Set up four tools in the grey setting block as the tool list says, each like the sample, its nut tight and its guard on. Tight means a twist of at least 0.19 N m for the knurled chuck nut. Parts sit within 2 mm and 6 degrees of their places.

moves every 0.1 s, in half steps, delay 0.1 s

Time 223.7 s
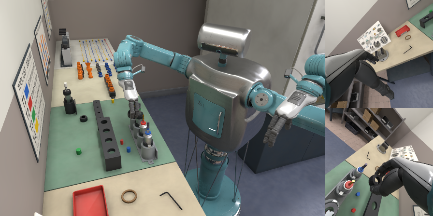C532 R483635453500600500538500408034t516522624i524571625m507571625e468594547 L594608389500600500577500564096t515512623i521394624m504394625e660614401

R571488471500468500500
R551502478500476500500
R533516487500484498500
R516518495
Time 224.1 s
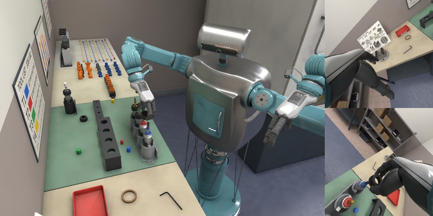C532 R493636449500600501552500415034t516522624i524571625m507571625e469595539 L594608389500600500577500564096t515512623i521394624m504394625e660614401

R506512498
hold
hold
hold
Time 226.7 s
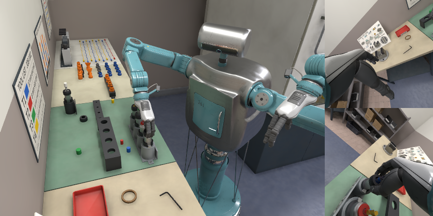C532 R493656449500600500516500401034t515522624i524571625m507571625e469592540 L594608389500600500577500564096t515512623i521394624m504394625e660614401

R500502502500576500500e527450485
R500502500500578500500e511490474
R500502500500586498500e508504462
R500502500500598498500
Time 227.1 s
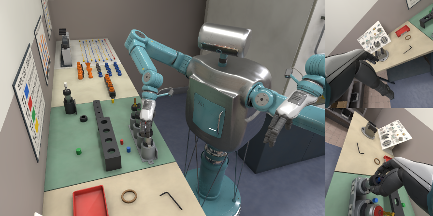C532 R493656449500600500452500412034t515522624i524571625m507571625e473587536 L594608389500600500577500564096t515512623i521394624m504394625e660614401

R500502500500606500500
R500502500500608500500e554478414
R500502500502608500500
R500502498502608500500e560498412
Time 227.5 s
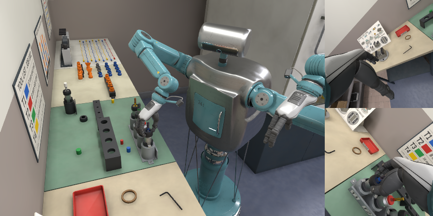C532 R493656449500600500404500471034t515522624i524571625m507571625e483583519 L594608389500600500577500564096t515512623i521394624m504394625e660614401

R500502498502596500500
R500502500500576500500
R502502500500548500500
R502502500500522500500
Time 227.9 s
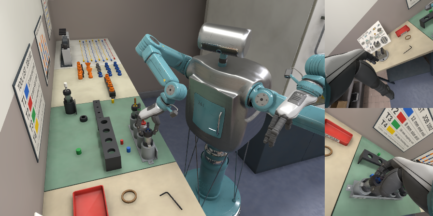C532 R493656448500600500401500516034t514522624i524571625m507571625e490585508 L594608389500600500577500564096t515512623i521394624m504394625e660614401

hold
hold
R500502500500492500500t502513498i499493499m499494499
R500502500500482500500t501504500i500498500m500498500e496492510
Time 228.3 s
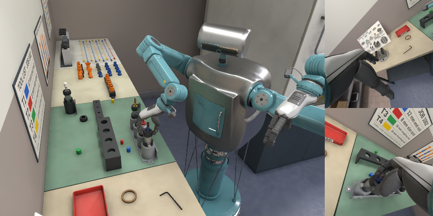C532 R493656448500600500401500517034t514522624i524571625m507571625e491585508 L594608389500600500577500564096t515512623i521394624m504394625e660614401

R500502500500466498500t500499500i500501500m500501500
R500502500500450498500t499499500i500501500m501501500
R500502500500428500500t499498500i500502500m500502500
R500500500500408500500t499498500i500502500m500502500e455494568
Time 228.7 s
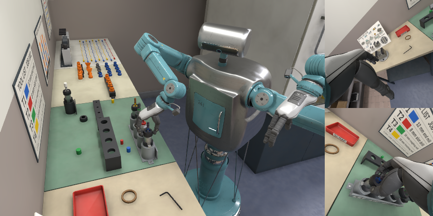C532 R493656448500600500402500482039t515519624i525573626m507573625e486583514 L594608389500600500577500564096t515512623i521394624m504394625e660614401

R500500502500394500500t499496500i500503500m500504500
R500500502500388500500e444516588
R500500502500390500500t500498500i500502500
R498498500500392498500t501500500
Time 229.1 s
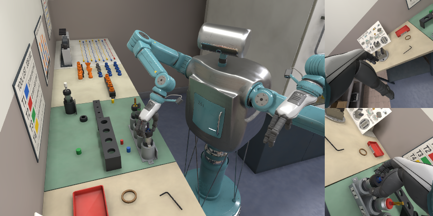C532 R493656449499600501443500418045t514516624i525576626m507577625e475586531 L594608389500600500577500564096t515512623i521394624m504394625e660614401

R498498500498402498500i499501500e463538561
R496500500498412498500
R498500500500418500500
R498500498500420500500
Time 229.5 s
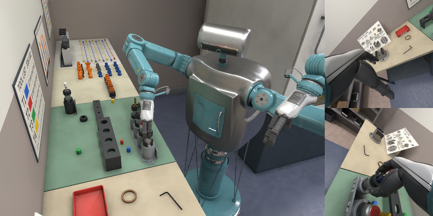C532 R493656449499600501506501400046t515516624i524577626m507577626e469594540 L594608389500600500577500564096t515512623i521394624m504394625e660614401

R498500498498420498500
R496500500500416498500
R498502500500406500500
R500502498500398502500
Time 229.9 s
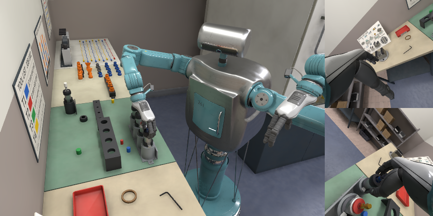C532 R492656449500600500570500428046t515517624i524577626m507577625e466608536 L594608389500600500577500564096t515512623i521394624m504394625e660614401

R500502498500392500500
R500500500500388500500e538520401
R500500498500386502500
R502500498500388502500
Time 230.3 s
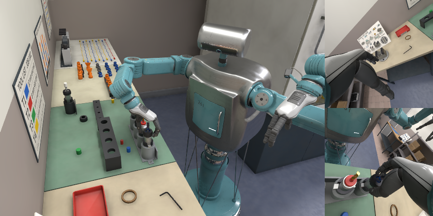C532 R492656449500600499600499491046t515517624i524577626m507577625e473614517 L594608389500600500577500564096t515512623i521394624m504394625e660614401

R502500498502394502500
R500502500502400504500e578482413
R502500500502414504500e575456433
R500498500500430504500e566444449
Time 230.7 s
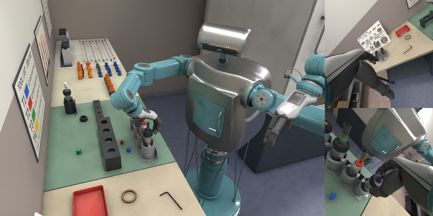C532 R493657448501600500578499563046t515517624i524577626m507577625e488611499 L594608389500600500577500564096t515512623i521394624m504394625e660614401

R498498500500442504500e566444457
R498498500500444502500t500501500i500499500m500498500e568454463
R498498498500442502500t500505500i500495500m500495500e565466469
R498498500500442502500m500495500
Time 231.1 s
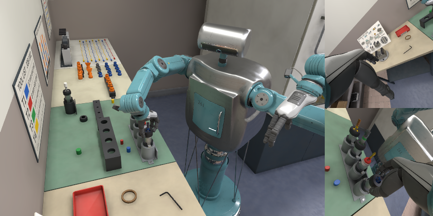C532 R493656448500600500550500586043t515518624i524575626m507575625e502602491 L594608389500600500577500564096t515512623i521394624m504394625e660614401

R498500500500460500500t500505500i500495500m500495500
R498500500500486500500t500504500i500499500m500499500
R498500500500514502500i500497499m500497499
R498500500500538502500t501511498i500494499m499493498
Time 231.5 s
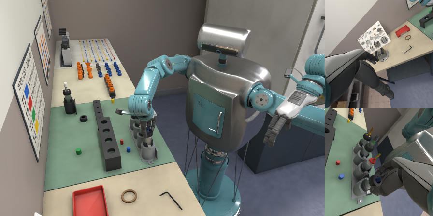C532 R493656448500600500538500592037t515521625i524573626m507573626e503601490 L594608389500600500577500564096t515512623i521394624m504394625e660614401

R498502500500566500500t502518496i499490498m499489497
R498502500500588500500t503518495m499489496e438508539
R498502502500604500500t503519495i498489497m500488496e409504564
R498502502500612500500e398502588
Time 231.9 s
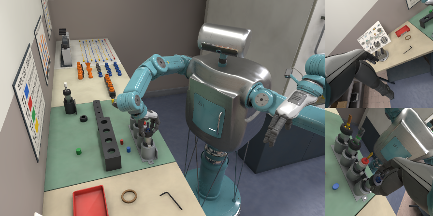C532 R493656448499600500583501556034t515523624i524571625m506572625e491602498 L594608389500600500577500564096t515512623i521394624m504394625e660614401

R498502502500616500500e398508606
R498500502498616500500i499489498m500489497e403520616
R498500502498616498500
R498500500498616498500
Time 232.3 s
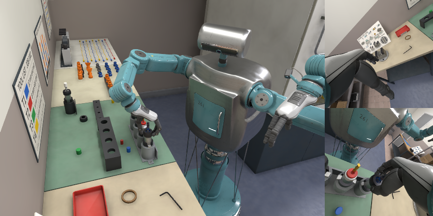C532 R493656449499600501597501476034t515523624i525571625m506572625e473603520 L594608389500600500577500564096t515512623i521394624m504394625e660614401

R498500500498614500500
R500500502498614500500
R500500502498610500500e520406559
R502500500498602500500
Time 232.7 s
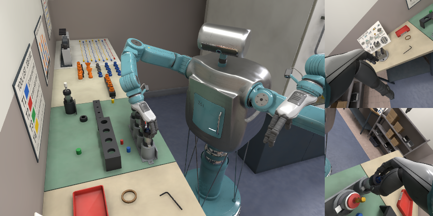C532 R493656449499600501549501413034t515523624i525571625m506571625e471591537 L594608389500600500577500564096t515512623i521394624m504394625e660614401

R502500500498588500500e585368487
R502500502500564500500
R500500502500546500500
R500500502500538500500
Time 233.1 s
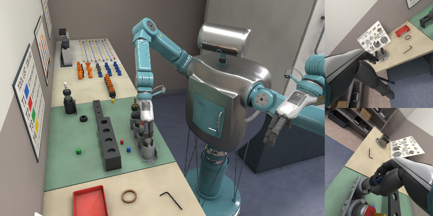C532 R493656449500600500501500400034t514522624i525570625m506571625e488568533 L594608389500600500577500564096t515512623i521394624m504394625e660614401

R500500502500536500500e565458471
R500500502502536500500e541476482
R500500502502538500500e535484483
R500500502500550502500e537484479
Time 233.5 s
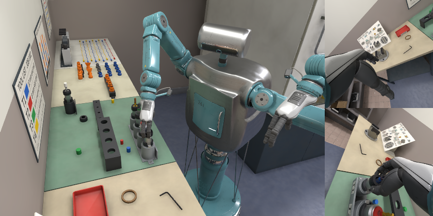C532 R493656449501600500475501403034t514522624i525570625m506571625e499562528 L594608389500600500577500564096t515512623i521394624m504394625e660614401

R500500502500562502500e521496481
R500500500500570502500e503508482
R500500500500584500500e489522472
R500500500500600500500e484536455
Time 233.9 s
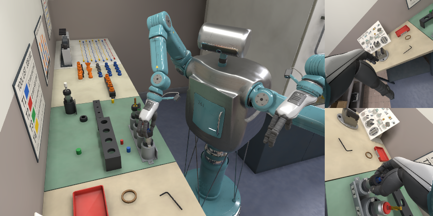C532 R493656449501600500424500435034t515522624i525570625m506571625e500563523 L594608389500600500577500564096t515512623i521394624m504394625e660614401

R500500498500610500500e478554441
R500500498500612500500e477570433
R500500498502600500500e477574437
R500500500502580500500e478570449
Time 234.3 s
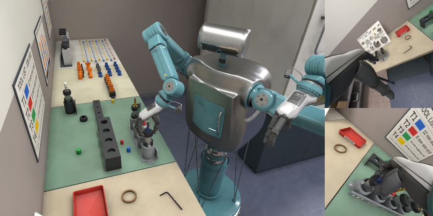C532 R493656448500600500400500497034t514522624i525570625m506571625e495576511 L594608389500600500577500564096t515512623i521394624m504394625e660614401

R500500500500548500500e485548469
R500500500500520500500
Rt504520495i497490498
hold
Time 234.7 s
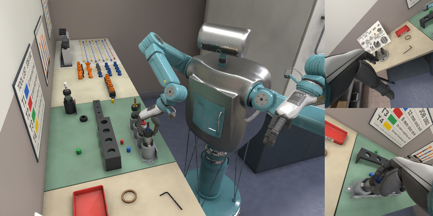C532 R493656449500600500402500519034t515522624i524570625m506571625e494582507 L594608389500600500577500564096t515512623i521394624m504394625e660614401

hold
R500500500500492500500t502513497i499493498m500493498
R500500500500482500500t500503500i500498500m500498500
R500500500500468500500t499499500i501500500m500501500
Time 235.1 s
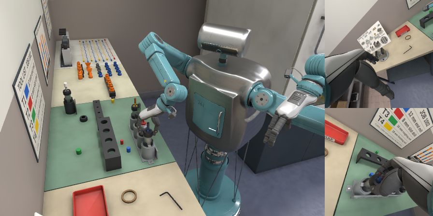C532 R493656449500600500401500513035t516521624i524571625m506571626e493581508 L594608389500600500577500564096t515512623i521394624m504394625e660614401

R500500498500452500500t499499500i500501500m500502500
R500500500500428500500t499499500i500502500m500502500
R500500502500406500500t499498500i500503500m500502500e451496568
R500500502500394500500t499496500i500505500m500504500
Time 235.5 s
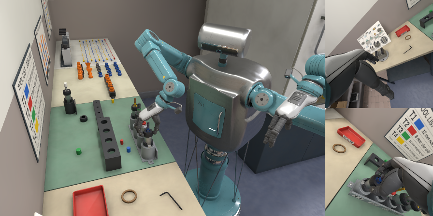C532 R493656448500600500407500464040t515519624i524574626m506574626e486580518 L594608389500600500577500564096t515512623i521394624m504394625e660614401

R500500502500390500500e440516588
R500502502500390498500t500498500m501503500
R498502502500392498500e451534578
R498500500500402498500
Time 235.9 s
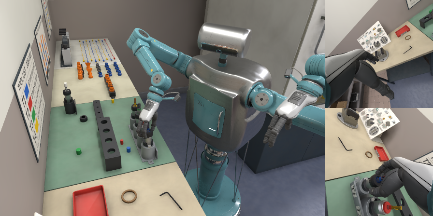C532 R493657449500600501468501405047t515516624i524578626m507578626e474585535 L594608389500600500577500564096t515512623i521394624m504394625e660614401

R498498500498414500500
R498498498498420500500
R498500498500422498500e468578511 Le500500500
R498502500500420498500
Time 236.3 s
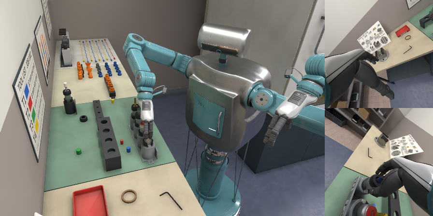C532 R493656449500600500526500403047t515516624i524578626m507578626e468596540 L594608389500600500577500564096t515512623i521394624m504394625e660614401

R496502502500416500500
R498502500500408502500
R500502498500398500500
R500502498500392500500
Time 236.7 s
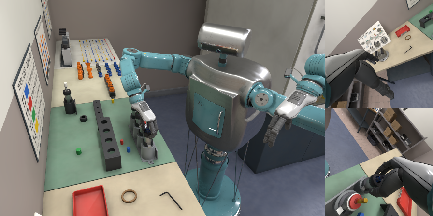C532 R493656449500600500575500434047t515516624i524578626m507578626e466611533 L594608389500600500577500564096t515512623i521394624m504394625e660614401

R500500498500388500500e538524401
R500500498500386502500
R502500498500386502500
R500502498502392502500
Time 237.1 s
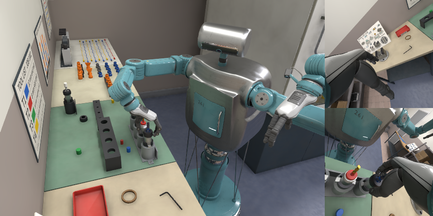C532 R493657448501600499598499519047t515516624i524578626m507578626e476615512 L594608389500600500577500564096t515512623i521394624m504394625e660614401

R500502500502398502500e578482409
R502500500502412504500e575458431
R500498500500428504500e570440449
R498496500500438504500e570442459
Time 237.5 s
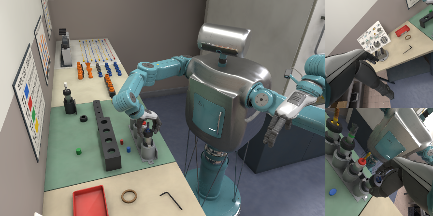C532 R493657448502600500574499567047t515516624i524578626m507578626e491608496 L594608389500600500577500564096t515512623i521394624m504394625e660614401

R498498498500442504500t500503500i500498500m500497500e570456465
R498498498500442502500t500506500i500494500m500494500e563466471
R498498500500442502500
R498500500500462500500t500505500i500494500m500494500
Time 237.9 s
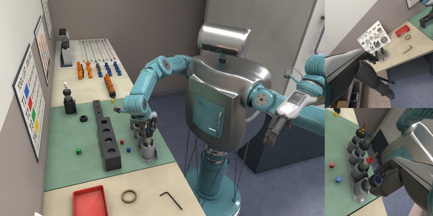C532 R493656448500600500540500592038t515520624i524573626m507573626e503601490 L594608389500600500577500564096t515512623i521394624m504394625e660614401

R498500500500488500500t500501499i500498499m500498499
R498500500500518502500t501508498i499495499m500495498
R498500500500542502500t501516496i499492498m499492497
R498500500500568500500t502520496i499490498m499490497
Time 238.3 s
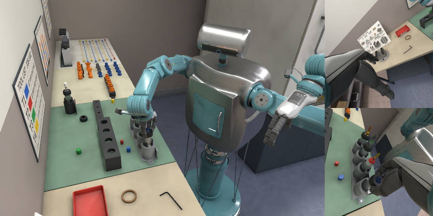C532 R493656448500600500552500585035t515522624i524572625m506572625e502601491 L594608389500600500577500564096t515512623i521394624m504394625e660614401

R500502500500590500500e434508543
R500502502500606500500i499489498m500489497e407502570
R500502502498612500500t502516496i498491498m500490497e394504590
R498502502500614500500t502518496i498490498m500489497e400510606
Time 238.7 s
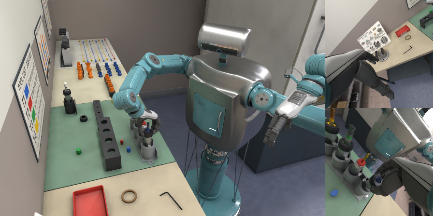C532 R493657449499600500597501526034t515522624i524571625m506572625e485602504 L594608389500600500577500564096t515512623i521394624m504394625e660614401

R498502500500614498500e409524614
R498500500498616498500e425516615
R498500500498616500500
R498500500498616500500
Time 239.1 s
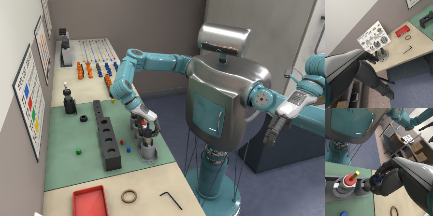C532 R493656449499600501589501455034t515522624i524571625m507572626e470603526 L594608389500600500577500564096t515512623i521394624m504394625e660614401

R498502500498614500500e497428580
R498500500498606500500
R500500500498596500500
R500502500498584500500e577376489
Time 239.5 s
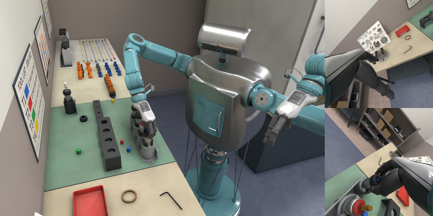C532 R493657449499600500533501405034t516522624i524571625m507571625e473585538 L594608389500600500577500564096t515512623i521394624m504394625e660614401

R500500500500564500500
R500500500500548500500i499491498m499491497
R498500502500540500500t501513497i499494499m500494498
R498500502500538500500e571452469
